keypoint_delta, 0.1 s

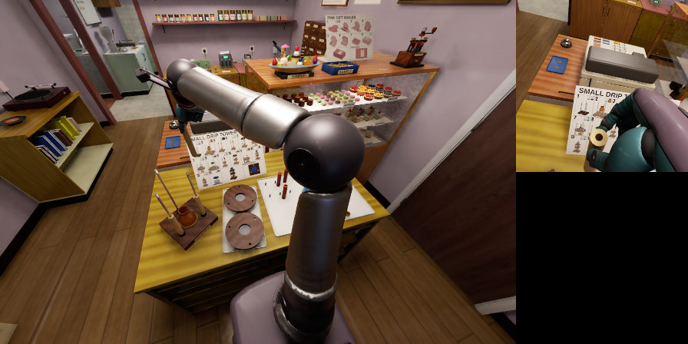R -258 307 538, -38 93 -1, -2 0 100, 7, tips 16 32 124, 16 63 125, 7 45 62, -10 43 56, -22 41 51. Base. Camera 774, 0 70 72, 100 0 0

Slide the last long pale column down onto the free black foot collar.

R445483476492495504491495491t501516495i502485495m500500500r500500500l501499500 B500500500
